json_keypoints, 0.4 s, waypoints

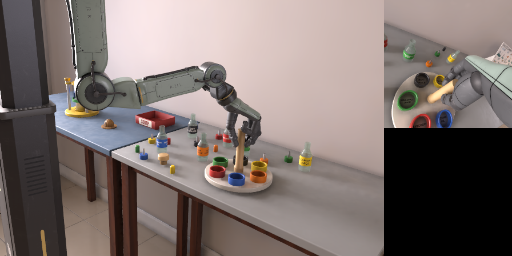R 525 -112 132, 0 0 -100, 95 -32 0, 16, tips 17 38 148, 31 74 150, 8 72 148, -13 52 67. Base. Camera -277 -937 561, 56 77 -32, 82 -58 4
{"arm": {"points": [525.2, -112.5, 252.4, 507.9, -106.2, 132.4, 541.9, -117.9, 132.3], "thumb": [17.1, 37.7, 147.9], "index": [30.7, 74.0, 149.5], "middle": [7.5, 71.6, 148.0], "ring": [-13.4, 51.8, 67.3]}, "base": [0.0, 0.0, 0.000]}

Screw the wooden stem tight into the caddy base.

{"arm": {"points": [528.1, -108.7, 252.2, 520.3, -100.7, 132.3, 535.3, -115.6, 132.2], "thumb": [25.5, 57.8, 141.9], "index": [29.0, 64.7, 146.5], "middle": [7.6, 66.3, 145.8], "ring": [-13.4, 52.0, 67.3]}}
